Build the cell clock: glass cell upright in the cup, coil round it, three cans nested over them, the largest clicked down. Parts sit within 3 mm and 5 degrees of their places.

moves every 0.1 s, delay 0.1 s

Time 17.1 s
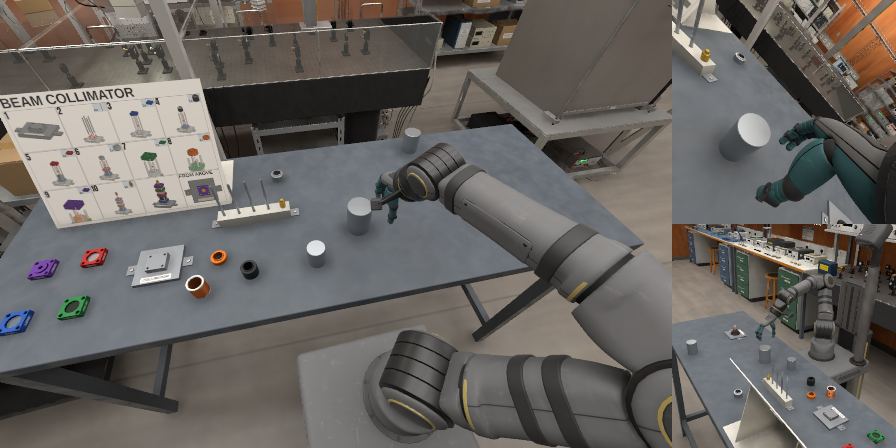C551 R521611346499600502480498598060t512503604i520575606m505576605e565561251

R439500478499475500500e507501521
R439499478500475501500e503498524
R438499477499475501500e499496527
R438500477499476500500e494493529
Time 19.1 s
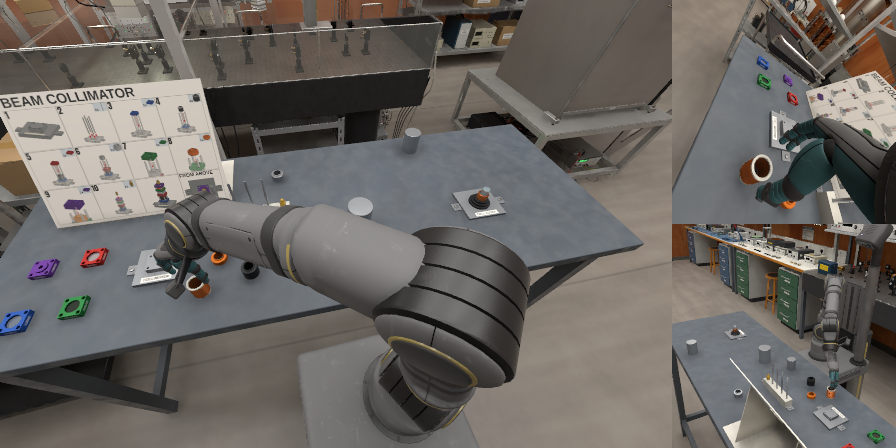C551 R426618311501600500407501537060t512503604i520575606m505576605e516547266

hold
hold
hold
hold
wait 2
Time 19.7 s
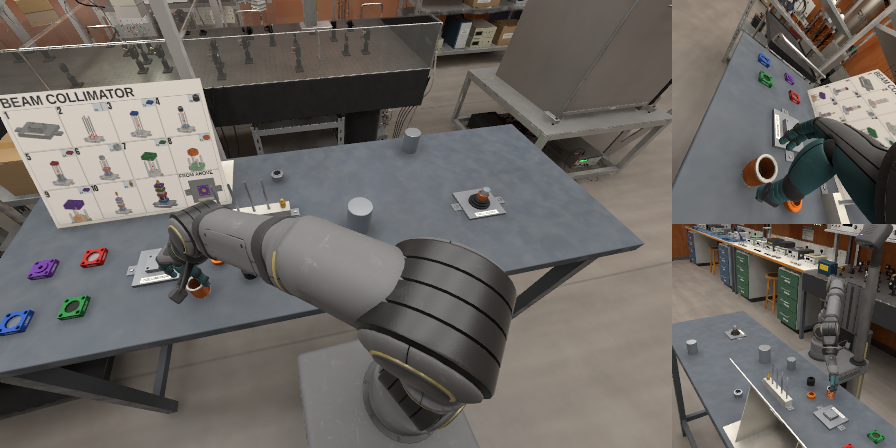C551 R425621311500600500407500537060t512503604i520575606m505576605e513548264

R501499501
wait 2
R502506501t500503500m500497500
R502513500t500505500i500498500m500495500
R502518500t500505500
R501518500t500505500i500497500m500495500
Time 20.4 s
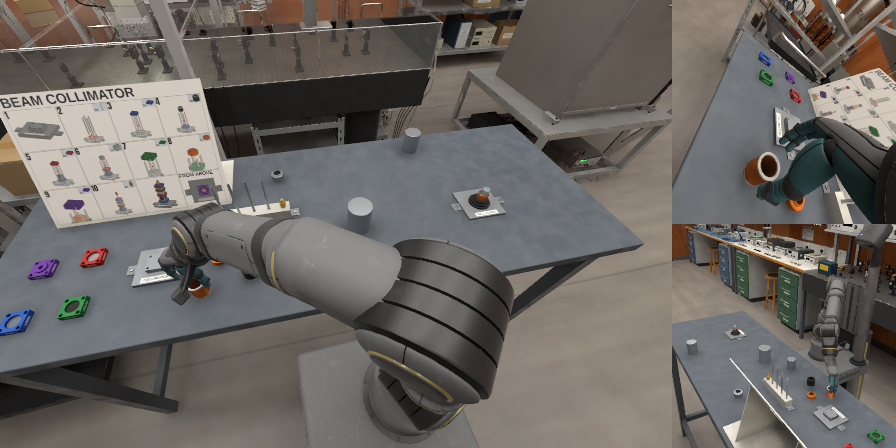C551 R425623311500600500407500537055t512506604i520574606m505573605e513548264

R501513501t500505500m500495500
R501508501i500498500m500495500
Rt500504500i500497500m500495500
Rt500504500m501495500
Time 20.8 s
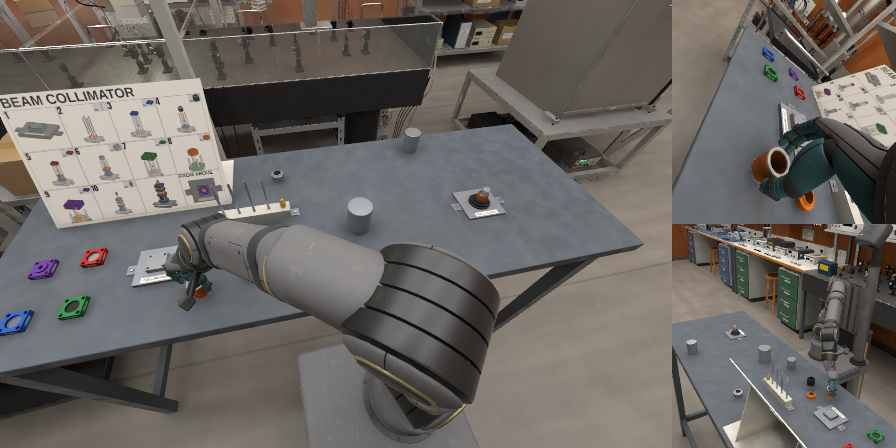C551 R425627311500600500407500537046t512511604i520572606m505567605e510549264

Rt500504500i500497500m501495500
Rt500504500i500497500m500495500
Rt500504500i500496500m500495500
Rt500504500i500496500m500495500
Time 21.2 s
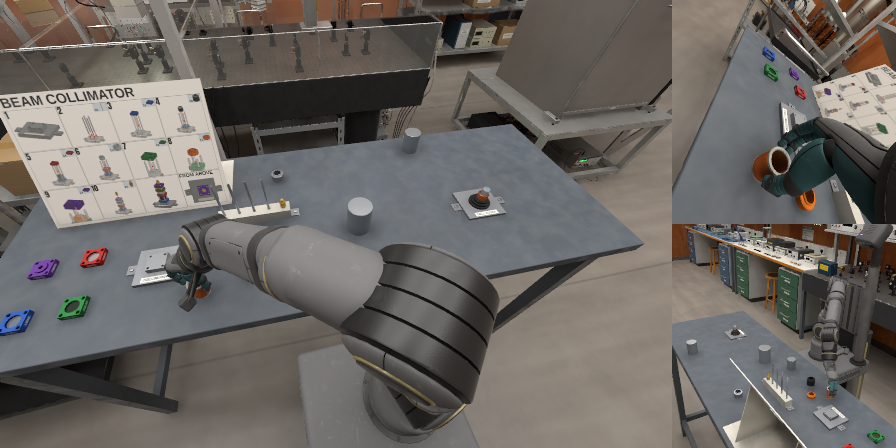C551 R425627311500600500407500537037t513515604i520568606m505561605e510549264

Rt500504500i500495500m500495500
Rt500499500i500495500m500499500
Ri500494500
Ri500493499m500500499
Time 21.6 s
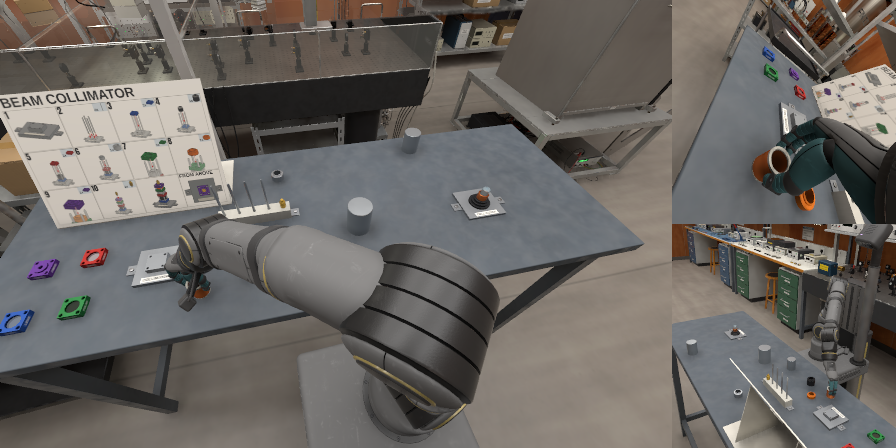C551 R425627311500600500407500537033t513516605i520563606m506559606e510549264

Ri500493500
Rt500501500i500498500m500499500
Rt501510498i500497499m500496499
Rt502517497i499494498m500492498
